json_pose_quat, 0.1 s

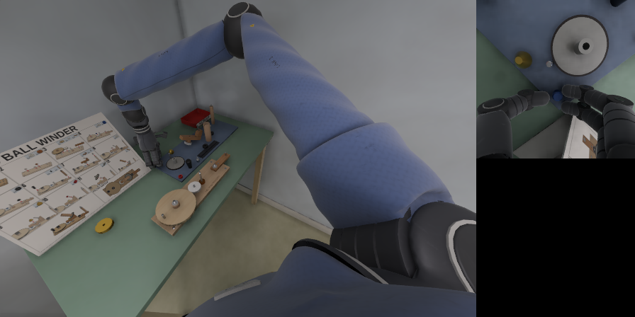R 794 63 17, -1 0 -100, -98 21 1, 19, tips 0 -22 158, 15 19 160, -15 20 160. Base. Camera 131 -40 577, 63 -32 -70, -45 -89 0
{"arm": {"position": [0.794, 0.063, 0.017], "rotation": [0.002, 0.629, -0.777, -0.003], "gripper": 0.019, "thumb": [0.000, -0.022, 0.158], "index": [0.015, 0.019, 0.160], "middle": [-0.015, 0.020, 0.160]}, "base": [0.000, 0.000, 0.000]}

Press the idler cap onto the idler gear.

{"arm": {"position": [0.793, 0.063, 0.012], "rotation": [0.001, 0.629, -0.777, -0.003], "gripper": 0.018, "thumb": [0.000, -0.021, 0.158]}}
